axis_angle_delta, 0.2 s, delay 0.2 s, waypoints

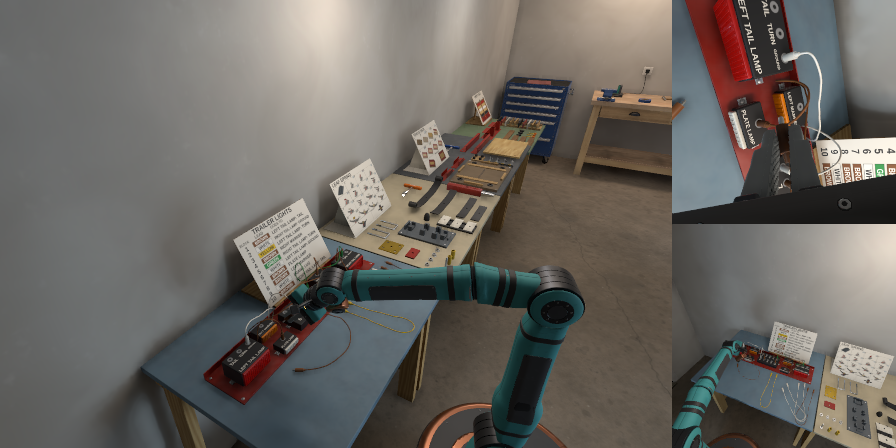R 706 -208 1003, 61 -29 -74, 62 -41 67, 11. Base. Camera 584 721 1859, -2 -87 -49, -100 4 -1

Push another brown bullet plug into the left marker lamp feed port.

position: 5.7 -4.3 -0.7; rotation: -0.71 0.40 0.58 38.2; gripper: 0.0
base: 0.0 0.0 0.0
